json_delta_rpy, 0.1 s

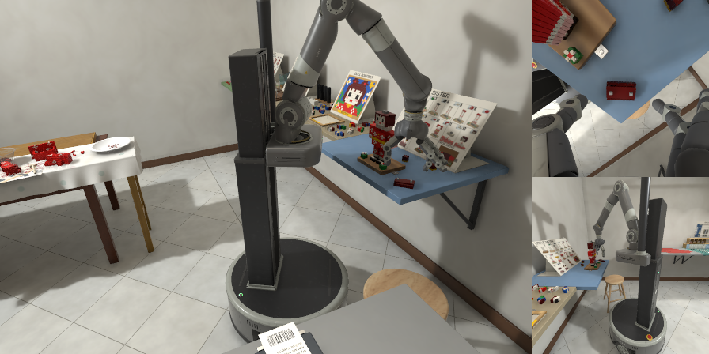R 485 -8 869, 0 0 -100, 95 -31 0, 113, tips 0 -69 176, 30 125 157, 0 67 178, -30 125 157. Base. Camera 209 -1232 1427, -19 87 -45, 98 18 -7

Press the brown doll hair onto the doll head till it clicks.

{"arm": {"position": {"x": 0.0, "y": -1.9, "z": -7.7}}}
